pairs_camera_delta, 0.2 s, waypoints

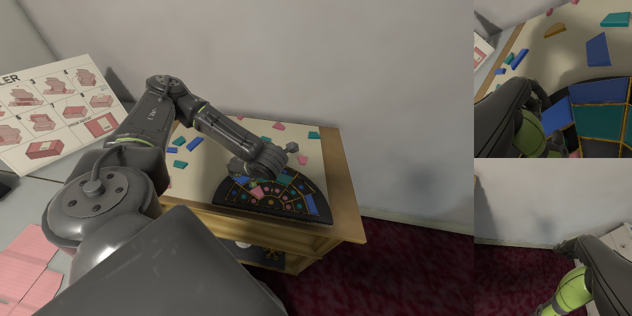R 496 83 299, 0 66 75, 70 -54 47, 96, tips 15 -12 123, 21 106 124, 4 106 125, -13 107 122, -28 104 102. L 25 67 615, 0 66 75, 57 62 -54, 26, tips 17 -19 107, 17 -74 108, 6 -44 63, -10 -42 56, -22 -42 51. Base. Head 44 49. Camera 537, 0 -66 -75

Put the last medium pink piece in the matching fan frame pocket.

L: position x=+0 y=-4 z=-5 grip=-1 thumb thumb_x=+0 thumb_y=-1 thumb_z=+0 index index_x=+0 index_y=+1 index_z=+0 middle middle_x=+0 middle_y=+1 middle_z=+3 ring ring_x=+0 ring_y=+1 ring_z=+2 little little_x=+0 little_y=+1 little_z=+2 | base forward=+0 left=+0 turn_left=+0.0
